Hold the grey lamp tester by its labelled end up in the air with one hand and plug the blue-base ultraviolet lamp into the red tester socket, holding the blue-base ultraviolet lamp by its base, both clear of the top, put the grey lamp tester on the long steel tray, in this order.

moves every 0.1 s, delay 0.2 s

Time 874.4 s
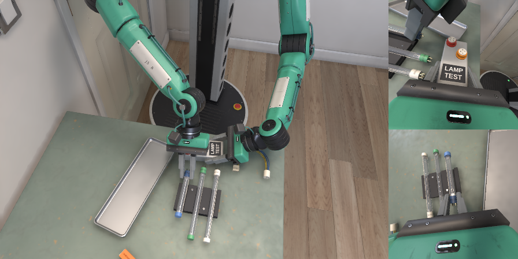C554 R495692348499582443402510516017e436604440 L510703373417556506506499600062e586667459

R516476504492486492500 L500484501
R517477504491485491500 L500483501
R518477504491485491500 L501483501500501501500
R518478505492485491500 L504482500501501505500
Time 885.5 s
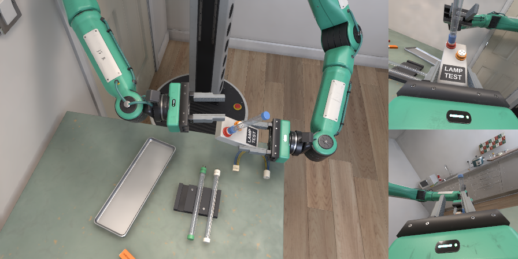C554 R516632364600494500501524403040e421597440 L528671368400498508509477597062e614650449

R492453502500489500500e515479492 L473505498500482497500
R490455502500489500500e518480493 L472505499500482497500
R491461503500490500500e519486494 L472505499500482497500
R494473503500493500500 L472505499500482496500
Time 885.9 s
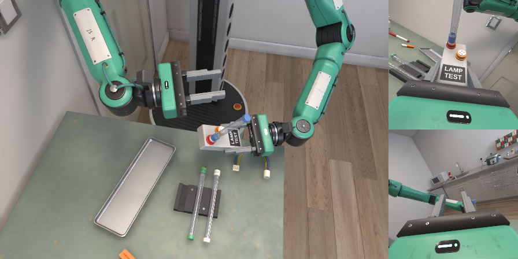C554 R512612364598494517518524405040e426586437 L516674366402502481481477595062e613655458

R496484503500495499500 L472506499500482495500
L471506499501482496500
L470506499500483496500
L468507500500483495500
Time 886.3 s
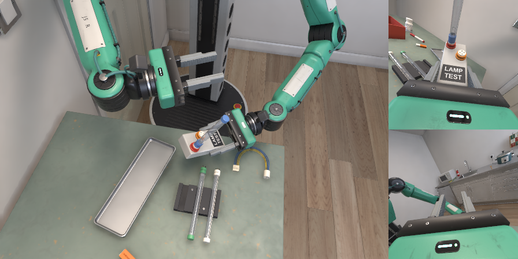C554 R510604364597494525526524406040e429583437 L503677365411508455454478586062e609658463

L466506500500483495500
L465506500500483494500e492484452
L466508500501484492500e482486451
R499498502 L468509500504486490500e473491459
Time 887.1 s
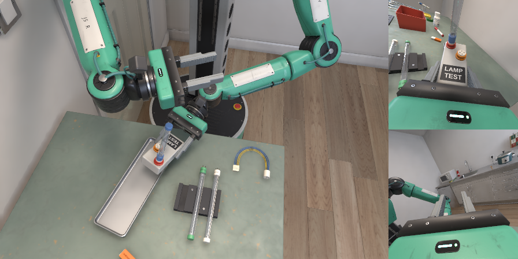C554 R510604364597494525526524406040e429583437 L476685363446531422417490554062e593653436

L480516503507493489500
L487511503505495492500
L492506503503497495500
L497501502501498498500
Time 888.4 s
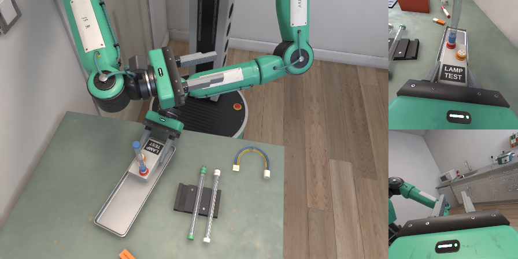C554 R510604364597494525526524406040e429583437 L467696364463547420409501542062e575656433

L500506501
L500504502
hold
hold
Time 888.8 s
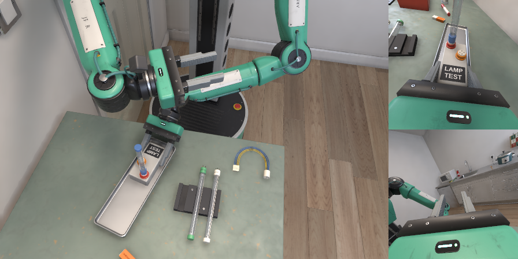C554 R511604364597494525526524406040e429583437 L466700363463546419409500542062e574657434

hold
L500504501501500499510
L500504502501500499507
hold
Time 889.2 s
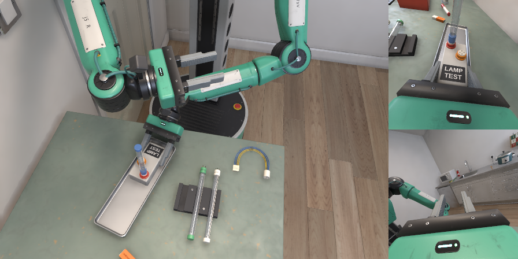C554 R511604364597494525526524406040e430584437 L466700363463546420409500542069e574657434

hold
L502498502
L503492506
L504485510
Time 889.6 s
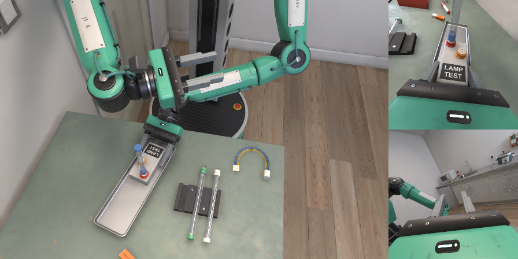C554 R510604364597494525526524406040e429583437 L466701364463547420409500542069e574657434

L505480513
L507477515
L508475516e512496497
L509474517499499500516e512496497
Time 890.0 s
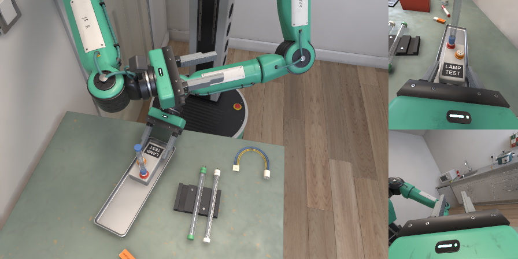C554 R510604364597494525526524406040e429583437 L469693369463547420409500542069e579656435

L511472518499498500500
L512470520498497500500
L512470519498496500500
L510472518498495501500e503501503
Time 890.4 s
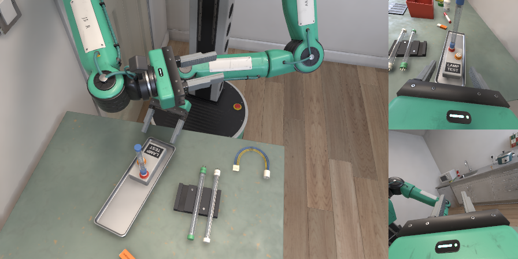C554 R511604364597494525526524406040e429584437 L474681377465546418408500539085e585655435

L507480513498496501500
L505487508498497500500
L502493504
hold
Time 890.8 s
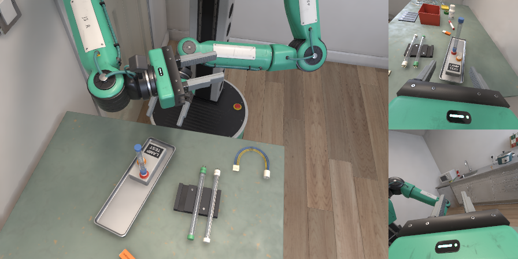C554 R510604364597494525526524406040e429584437 L478672382470543415406500534085e587656437

hold
hold
L500499502
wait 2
L499499501
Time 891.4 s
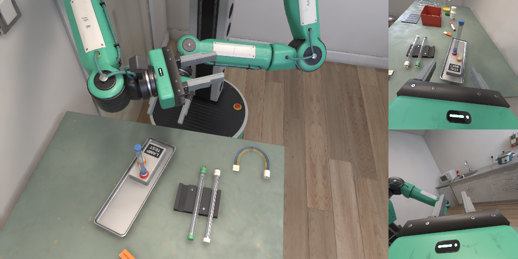C554 R511604364597494525526524406040e429584437 L478671383470543415406500533085e586656437

hold
hold
hold
hold
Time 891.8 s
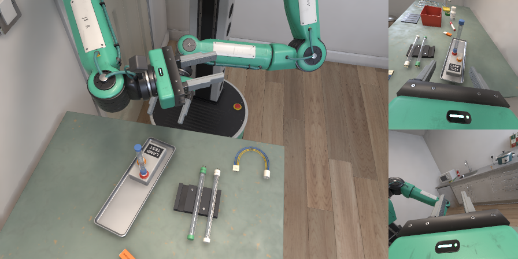C554 R511604364597494525526524406040e429584437 L478672382470543415406500533085e586656437

hold
hold
hold
hold
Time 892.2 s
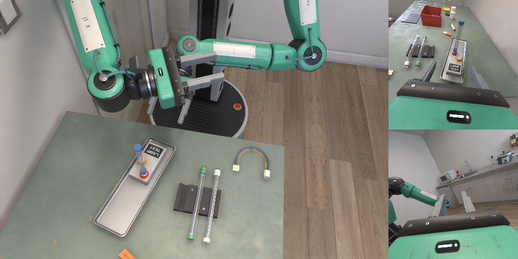C554 R511604364597494525526524406040e429584437 L478671383470543415406500533085e586656437

done
